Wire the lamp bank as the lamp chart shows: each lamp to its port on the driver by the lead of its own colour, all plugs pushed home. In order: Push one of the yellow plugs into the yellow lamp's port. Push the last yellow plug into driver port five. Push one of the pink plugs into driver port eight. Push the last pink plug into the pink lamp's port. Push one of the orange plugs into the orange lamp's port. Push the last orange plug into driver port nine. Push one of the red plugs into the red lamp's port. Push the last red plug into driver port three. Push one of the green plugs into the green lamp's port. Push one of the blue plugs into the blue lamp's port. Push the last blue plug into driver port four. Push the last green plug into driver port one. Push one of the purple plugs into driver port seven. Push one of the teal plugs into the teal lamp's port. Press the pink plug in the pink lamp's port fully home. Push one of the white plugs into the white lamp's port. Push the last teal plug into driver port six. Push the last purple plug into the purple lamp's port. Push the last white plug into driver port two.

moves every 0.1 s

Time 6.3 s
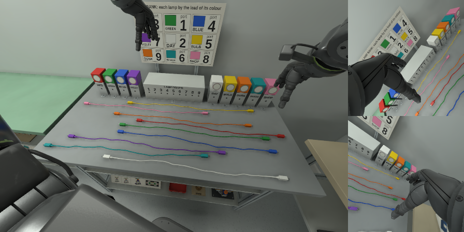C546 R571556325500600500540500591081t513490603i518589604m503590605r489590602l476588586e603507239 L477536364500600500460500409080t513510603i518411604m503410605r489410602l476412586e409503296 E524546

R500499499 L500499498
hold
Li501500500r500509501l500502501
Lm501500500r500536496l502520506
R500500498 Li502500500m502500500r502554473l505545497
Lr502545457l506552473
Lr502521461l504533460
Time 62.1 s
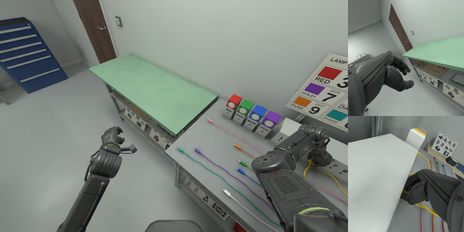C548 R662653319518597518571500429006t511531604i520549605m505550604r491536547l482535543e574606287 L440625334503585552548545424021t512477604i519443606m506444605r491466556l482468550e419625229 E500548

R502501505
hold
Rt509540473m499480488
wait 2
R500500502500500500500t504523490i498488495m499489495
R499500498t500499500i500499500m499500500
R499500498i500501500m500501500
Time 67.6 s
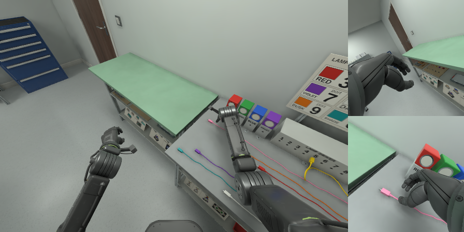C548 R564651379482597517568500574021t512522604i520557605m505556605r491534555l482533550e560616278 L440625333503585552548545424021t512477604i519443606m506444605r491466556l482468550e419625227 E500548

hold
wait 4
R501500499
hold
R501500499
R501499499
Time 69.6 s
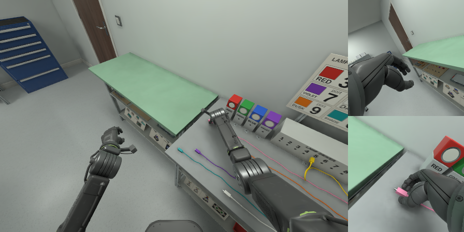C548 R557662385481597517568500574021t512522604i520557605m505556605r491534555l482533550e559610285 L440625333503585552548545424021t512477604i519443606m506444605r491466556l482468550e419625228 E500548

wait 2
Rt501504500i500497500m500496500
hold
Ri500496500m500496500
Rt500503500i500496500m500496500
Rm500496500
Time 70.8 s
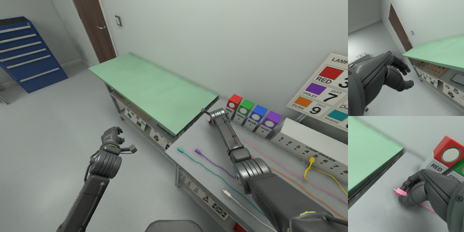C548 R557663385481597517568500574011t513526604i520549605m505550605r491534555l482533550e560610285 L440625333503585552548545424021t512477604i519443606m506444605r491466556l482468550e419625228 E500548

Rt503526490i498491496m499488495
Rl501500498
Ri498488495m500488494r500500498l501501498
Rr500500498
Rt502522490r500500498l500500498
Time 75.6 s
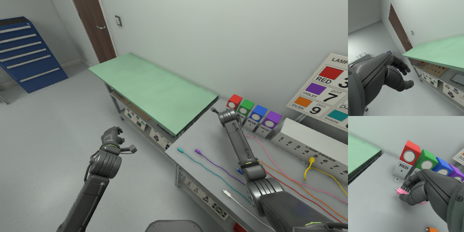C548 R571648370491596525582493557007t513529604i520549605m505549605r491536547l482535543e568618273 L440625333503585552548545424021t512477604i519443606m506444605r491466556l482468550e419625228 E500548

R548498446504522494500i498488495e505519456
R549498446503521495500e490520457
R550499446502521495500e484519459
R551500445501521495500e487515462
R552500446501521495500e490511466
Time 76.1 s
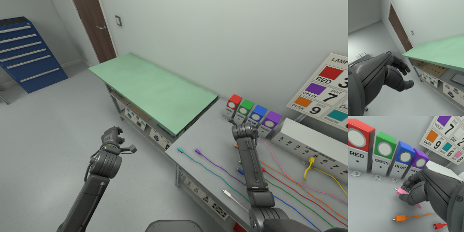C548 R591647348505595529594485531007t513529604i519549605m505549605r491536547l482535543e567625255 L440625333503585552548545424021t512477604i519443606m506444605r491466556l482468550e419625228 E500548

R552501447501521496500e490509470
R552501447500521497500e489507473
R552501447500521497500e490505477
R553500448500521498500e492504481
R554500449500521499500e494503486
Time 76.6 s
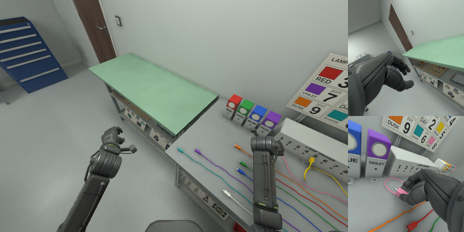C548 R613647327516595527598482503007t513529604i519549605m505549605r491536547l482535543e564628244 L440625333503585552548545424021t512477604i519443606m506444605r491466556l482468550e419625228 E500548

R555500450500521500500e496502492
R555500451500521501500t501522491e498501497
R556500452500522501500e500499503
R557500453500522503500e504498509
R558501454500523504500e508497515
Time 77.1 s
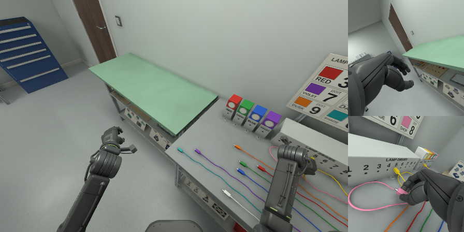C548 R636647308521595522595485473007t512529604i519549605m505549605r491536547l482535543e563628242 L440625333503585552548545424021t512477604i519443606m506444605r491466556l482468550e419625228 E500548

R559501456501523505500e512495521
R560501458502524505500e517492526
R560501461503524506500e523489530
R559501464504524507500e527485535
R552501469504522507500e525483538
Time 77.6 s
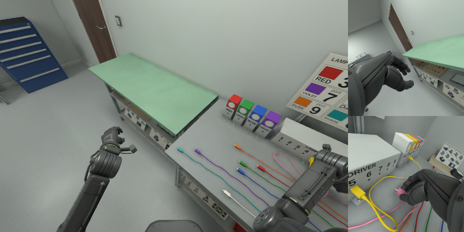C548 R661648292519596519582495443007t512529604i519549605m505549605r491536547l482535543e571625253 L440625333503585552548545424021t512477604i519443606m506444605r491466556l482468550e419625228 E500548

R541501475503518506500e521482536
R527501483502512504500e514486527
R514500490e508491515
R505500496
Rt502519493i499491497m499491495
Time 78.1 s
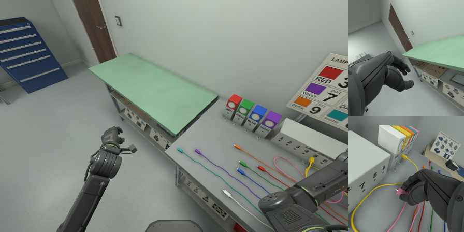C548 R670648287517597519574500433007t512529604i519549605m505549605r491536547l482535543e576620262 L440625333502585552548545424021t512477604i519443606m506444605r491466556l482468550e419625228 E500548

Rt501515495i499493498m500492496
hold
Ri499493497
hold
hold
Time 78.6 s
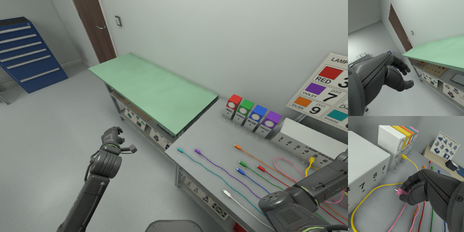C548 R670648287517597519574500433008t512528604i520548605m506549605r491536547l482535543e576620262 L440625333502585552548545424021t512477604i519443606m506444605r491466556l482468550e419625228 E500548

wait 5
R499499499
hold
R502501502500501500500t502516494i499494498
R508505508500502500500e506492514
R515509514e510485523
R519510519499502500500t502517494e514479528
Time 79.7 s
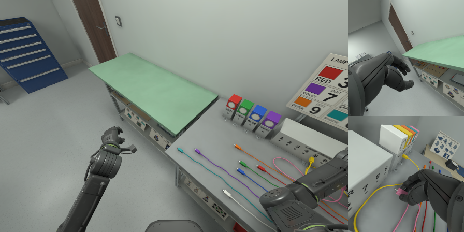C548 R672650289517597519573500432008t512528604i520549605m506549605r491536547l482535543e578618266 L440625333503585552548545424021t512477604i519443606m506444605r491466556l482468550e419625228 E500548

R519508520499502500500t502519492i498492497m498490495e517478525
R517504518t503521491i498491496m498489494e517481518
R513501514t503523490i498490496
R509499510t503522491
R506498506i499489496
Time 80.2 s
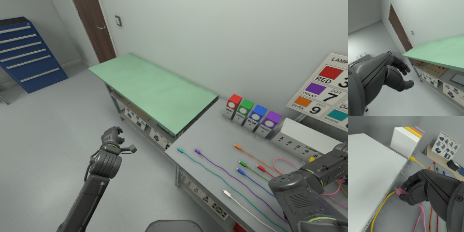C548 R679652296517597517572499430007t513529604i519549605m504549604r491536547l482535543e584610273 L440625333502585552547545424021t512477604i519443606m506444605r491466556l482468550e419625228 E500548

R503499505t501516494i499492497m501492496
R502499504t501515495m501493497
R502499503
R502499502t502516494m499491496
Rt503519492i499492497m499490495
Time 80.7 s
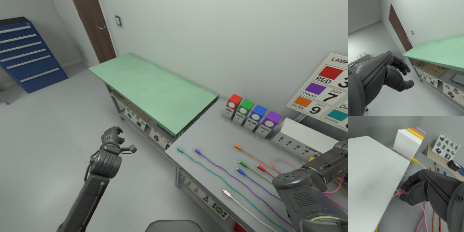C548 R680652298517597517572500430008t511529604i519549605m505549605r491536547l482535543e587609274 L440625333503585552548545424021t512477604i519443606m506444605r491466556l482468550e419625228 E500548

Rt503521491i499491497m499489495
Rt504522490i499490496m500489494
hold
Rm500488494
R500499501t505525488i497488495m499487493
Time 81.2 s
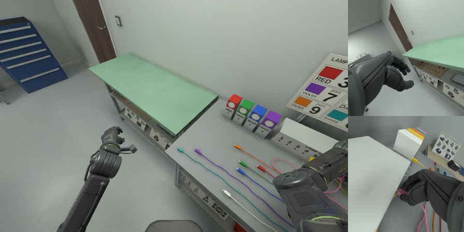C548 R680652298517597517572500430007t511529603i520549605m505550604r491536547l482535543e587608274 L440625333503585552548545424021t512477604i519443606m506444605r491466556l482468550e419625228 E500548

R500500503t507536478i496482491m499481488
R500500504t508538476i496480491m500480488
R501500505t508538476i496479490m500479488
R502500506
R503501507
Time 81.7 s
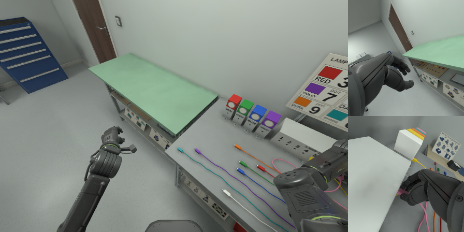C548 R681652299517597517571499430006t511530603i521549605m505550604r491536547l482535543e588608275 L440625334503585552548545424021t512477604i519443606m506444605r491466556l482468550e419625229 E500548

R503501508
R503500509
R502501509
R502501507
R501502505t508538475i495479489m498479488
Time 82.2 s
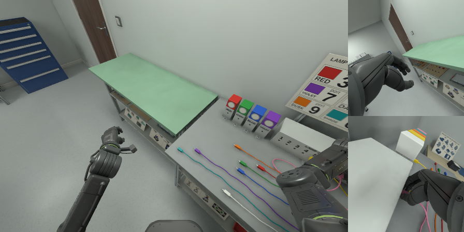C548 R682652300518597517571499430006t511530603i521549605m506550605r491536547l482535543e589606276 L440625334503585552548545424021t512477604i519443606m506444605r491466556l482468550e419625229 E500548

R502502505
R502501505
hold
R501501505
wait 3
R499500502t505523489i499487495m499488494
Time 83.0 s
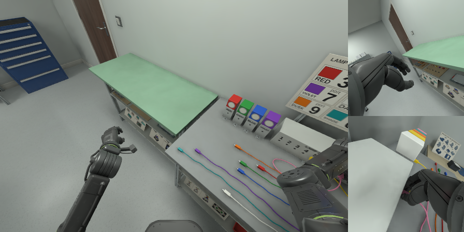C548 R682652301518597517571499430006t510531603i519549605m505550605r491536547l482535543e590606276 L440625334503585552548545424021t512477604i519443606m506444605r491466556l482468550e419625229 E500548

R498500499500500500500t500502500i500499500m500499500
R498499498t500499500i500501500m500501500
Rt500499500i499501500m500501500
Rt500499499i499501499m500501499
R498498498t500498499i499502499m500502499
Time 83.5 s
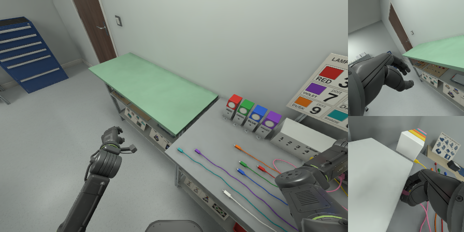C548 R681652299518597517571499430012t510528603i519552605m505553605r491536547l482535543e588607274 L440625333502585552548545424021t512477604i519443606m506444605r491466556l482468550e419625228 E500548

R495490495t501494501i500505500m500505500r500500501l500500501
R491482490r500498505l500498504e485506505
R483475481501499499500t502496501i501502500m500502500r500499504l500499503e472510510
R475474473501498499500r501498504l501499505e462510514
R472476469m500499500r501498503e459507517
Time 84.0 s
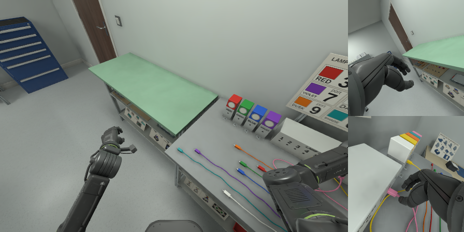C548 R676645294518597519572500431021t512523604i520556605m505556605r492534552l482533547e580610277 L440625333502585552548545424021t512477604i519443606m506444605r491466556l482468550e419625228 E500548

R472480468500498500500l501499503e464505514
R478486474r500500502l500499502e474504509
R484490481l500500501
R490494488500499500500l500500501
R494496492r500500501
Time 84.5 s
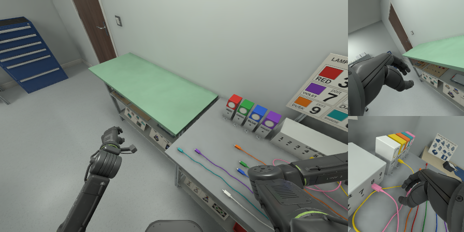C548 R669640285518596520574500432020t512523604i520556605m505556605r492533554l482533550e570612280 L440625333502585552548545424021t512477604i519443606m506444605r491466556l482468550e419625228 E500548

Rr500500501
hold
hold
hold
R490498505499496498500
R481496511499492495500
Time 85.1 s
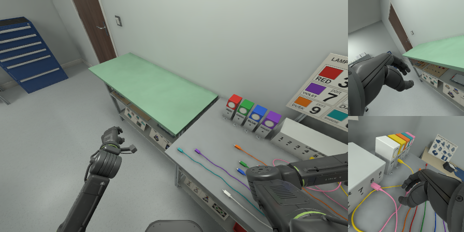C548 R667639285518596519575499434020t512523604i520556605m505556605r492533555l482533550e568613280 L440625333502585552547545424021t512477604i519443606m506444605r491466556l482468550e419625228 E500548

R469495518498487491500
R461493523498483488500e454519482
R456493526498481487500e454525468
R453493528499479487500e459527456
R453494530499479487500e468526446
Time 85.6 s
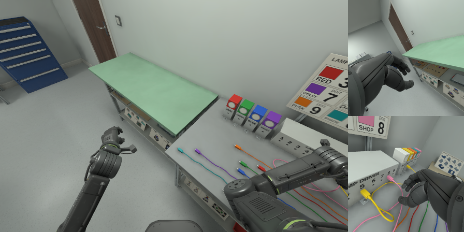C548 R651636296529593522588483455021t512523604i520556605m505556605r492533555l482533550e552621272 L440625333502585552548545424021t512477604i519443606m506444605r491466556l482468550e419625228 E500548

R452495532500478488500e478524441
R452495533500478488500e489520438
R451495535501477489500e499517439
R450495536502477490500e508512442
R449495537502476491500e518508447
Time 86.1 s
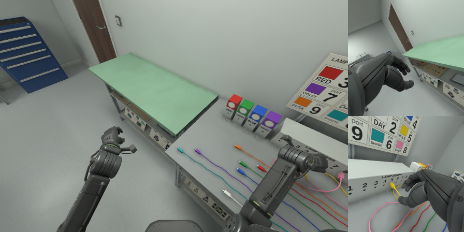C548 R632633311537587532593467483021t512523604i520556605m505556605r492533555l482533550e547629248 L440625333503585552548545424021t512477604i519443606m506444605r491466556l482468550e419625228 E500548

R449495536502476492500e528504452
R449495536502476493500e536501458
R449495535501475494500e541498467
R449495534501475494500e543495476
R449495532501475495500e538494484
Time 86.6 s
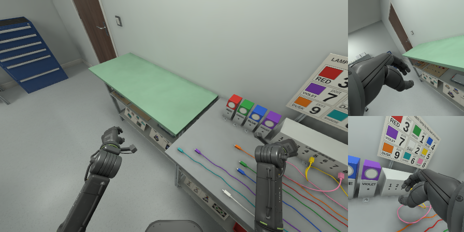C548 R611631326533583546589457513021t512523604i520556605m505556605r492533555l482533550e560629233 L440625333503585552548545424021t512477604i519443606m506444605r491466556l482468550e419625228 E500548

R449495530500474496500e528495491
R447494526500474497500e518496495
R446493521499474497500e512497497
R444493515499475497500e510497495
R443493509498475498500e504499494
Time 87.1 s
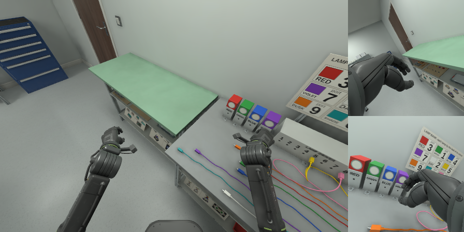C548 R589628336519582554577453543021t512523604i520556605m505556605r492533555l482533550e567628230 L440625333503585552548545424021t512477604i519443606m506444605r491466556l482468550e419625228 E500548

R441493503497475498500e502499492
R440493498497475498500
R440493494496475498500
R442493493496476498500
R451494493497479499500
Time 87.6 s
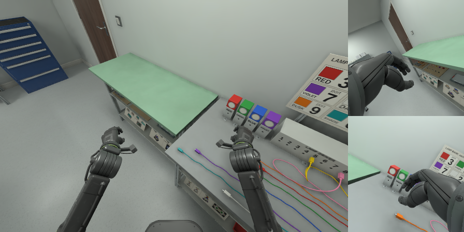C548 R564626336504584553556454569021t512523604i520556605m505556605r492533555l482533550e568627228 L440625333503585552548545424021t512477604i519443606m506444605r491466556l482468550e419625228 E500548

R462495494497484499500
R477497496498490500500
R489499498499495500500
hold
hold
hold
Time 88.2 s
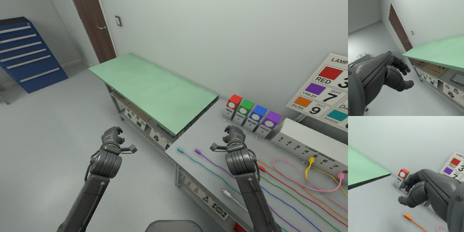C548 R556625335498586552548455576021t512523604i520556605m505556605r492533555l482533550e569627228 L440625333503585552548545424021t512477604i519443606m506444605r491466556l482468550e419625228 E500548

hold
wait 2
B499498494
B497493483
B495488471
B493483460
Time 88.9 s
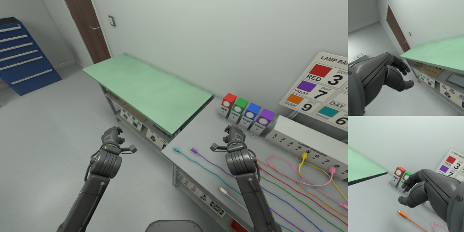C548 R556625334498586552548455576021t512523604i520556605m505556605r492533555l482533550e571627227 L440625333503585552548545424021t512477604i519443606m506444605r491466556l482468550e420625228 E500548

B491479449
B489475440
R501499498 B488473433
B487471427
B486469423
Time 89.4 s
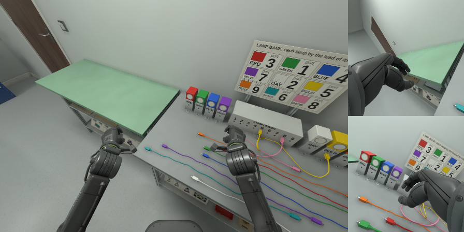C548 R556625334498586552548455576021t512523604i520556605m505556605r492533555l482533550e570627227 L440625333503585552548545424021t512477604i519443606m506444605r491466556l482468550e419625228 E500548

B485468421
B485468421
B485469423
B486471428
B488473434
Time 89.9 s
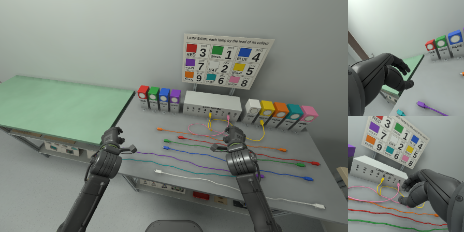C548 R556625334498586552548455576021t512523604i520556605m505556605r492533555l482533550e569627227 L440625333502585552548545424021t512477604i519443606m506444605r491466556l482468550e418625228 E500548

B490476441
B491480450
B493484461
B495489472
B498494484
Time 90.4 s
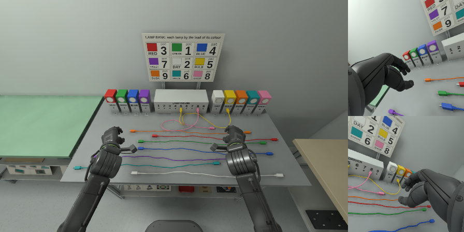C548 R556625335498585552548455576021t512523604i520556605m505556605r492533555l482533550e569627228 L439625333502585552547545424021t512477604i519443606m506444605r491466556l482468550e418625228 E500548

B500497493
B502496491
B503491480
B505485466
B506480455
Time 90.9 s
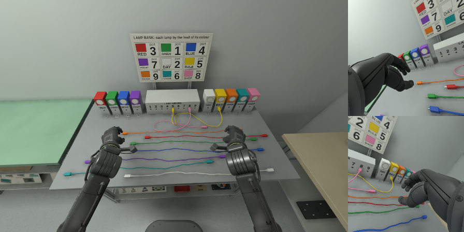C548 R557625334498585552548455576021t512523604i520556605m505556605r492533555l482533550e571627228 L440625333503585552548545424021t512477604i519443606m506444605r491466556l482468550e421625228 E500548

B507476445
B508472437
B510469430
B510467425
B510465422
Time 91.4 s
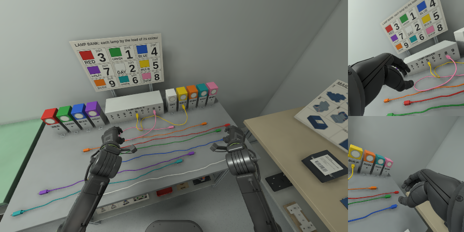C548 R556625334498586552548455576021t512523604i520556605m505556605r492533555l482533550e570627228 L440625333503585552548545424021t512477604i519443606m506444605r491466556l482468550e420625228 E500548

B510465421
B510465422
B509467425
B509469430
B508472436
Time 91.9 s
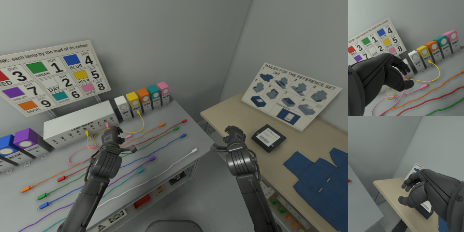C548 R556625334498586552548455576021t512523604i520556605m505556605r492533555l482533550e569627227 L440625333502585552548545424021t512477604i519443606m506444605r491466556l482468550e419625228 E500548

B507476445
B506481455
B505485466
B504490478
B502496490
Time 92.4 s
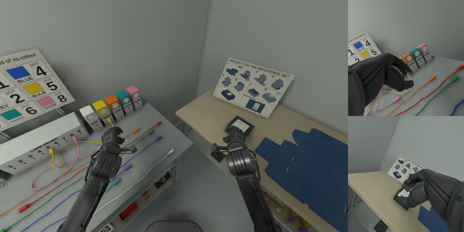C548 R556625334498585552548455576021t512523604i520556605m505556605r492533555l482533550e569627227 L439625333502585552548545424021t512477604i519443606m506444605r491466556l482468550e418625228 E500548

B502498493
B506497485
B511494473
B515491461
B519488450
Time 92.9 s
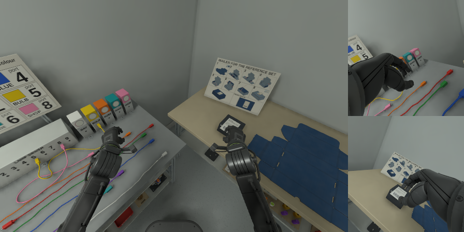C548 R556625335498585552548455576021t512523604i520556605m505556605r492533555l482533550e570627228 L440625334503585552548545424021t512477604i519443606m506444605r491466556l482468550e420625229 E500548

B523485440
B526484432
B527482427
B528481423
B529480421
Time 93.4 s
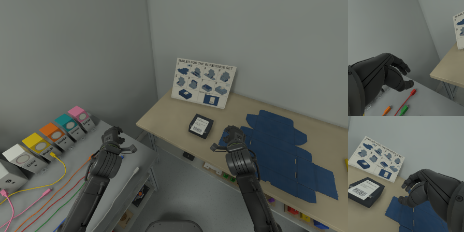C548 R556625334498586552548455576021t512523604i520556605m505556605r492533555l482533550e570627228 L440625333503585552548545424021t512477604i519443606m506444605r491466556l482468550e420625228 E500548

B530481421
B529482424
B527483428
B524484434
B522486442
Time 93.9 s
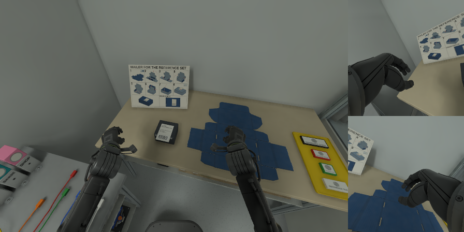C548 R556625334498586552548456576021t512523604i520556605m505556605r492533555l482533550e570627227 L440625333503585552548545424021t512477604i519443606m506444605r491466556l482468550e419625227 E500548

B518488452
B514491462
R499499499 B510494474
B505497487
hold
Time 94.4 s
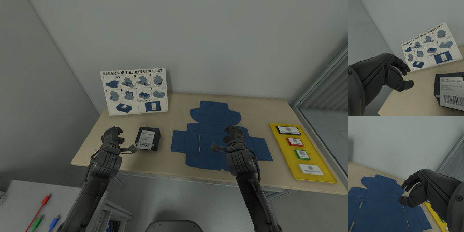C548 R556625334498586552548456576021t512523604i520556605m505556605r492533555l482533550e569627227 L440625333502585552548545424021t512477604i519443606m506444605r491466556l482468550e419625227 E500548

hold
hold
hold
hold
hold
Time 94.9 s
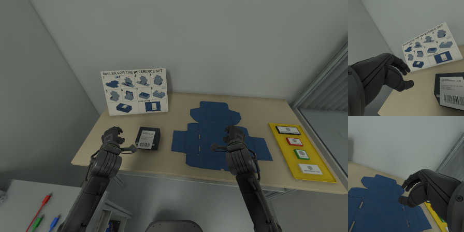C548 R556625335498586552548455576021t512523604i520556605m505556605r492533555l482533550e569627228 L440625333503585552548545424021t512477604i519443606m506444605r491466556l482468550e419625228 E500548

hold
L498499497
L489500490500498499500
L477502482499496498500
L462504472498493497500
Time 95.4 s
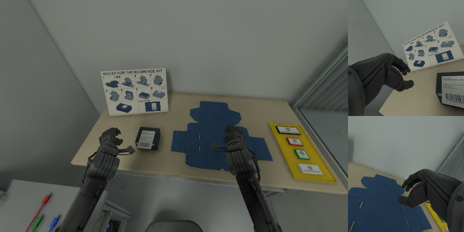C548 R556625334498586552548455576021t512523604i520556605m505556605r492533555l482533550e569627228 L437625331502585552549544425021t512477604i519443606m506444605r491466556l482468550e418624225 E500548

L451505464497491496500
L444505459497490496500e477475452
L442505457497490496500e478471450
L442506457497489496500e481468450
L442506457496489497500e487466452
